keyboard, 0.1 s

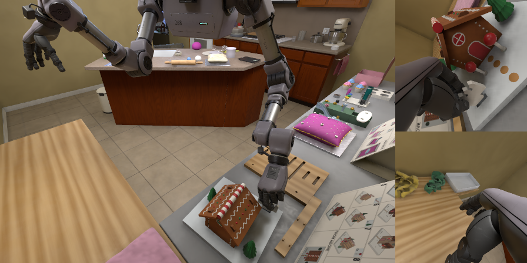R -492 172 620, -2 100 -9, -96 0 26, 96, tips 15 -12 123, 26 105 124, 5 106 125, -16 106 122, -40 102 103. L 242 569 384, 23 93 -29, 70 5 71, 2, tips 15 -39 124, 21 -56 125, 5 -56 125, -12 -43 56, -28 -40 51. Base. Camera 630, -1 57 82, 100 1 0

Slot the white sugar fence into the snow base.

L> f2 x2
